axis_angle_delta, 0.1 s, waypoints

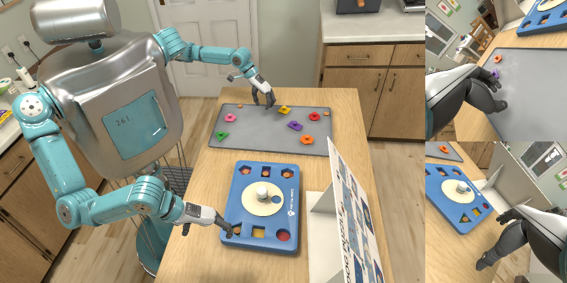R 542 -74 162, 0 0 -100, 70 71 0, 96, tips 15 -12 123, 21 106 124, 4 106 125. L 221 516 85, 1 0 -100, -98 -21 0, 32, tips 15 -23 125, 23 -71 126, 7 -70 125. Base. Camera 931 -263 883, -60 41 -68, 66 74 -14

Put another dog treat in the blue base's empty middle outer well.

right position: 0.0 0.0 -0.1; thumb: 0.0 0.0 0.0
left position: -11.6 1.0 -2.3; rotation: 0.00 0.05 1.00 12.5; gripper: 3.2; thumb: 0.0 0.0 0.0; middle: 0.0 0.0 0.0
base: 0.0 0.0 0.0
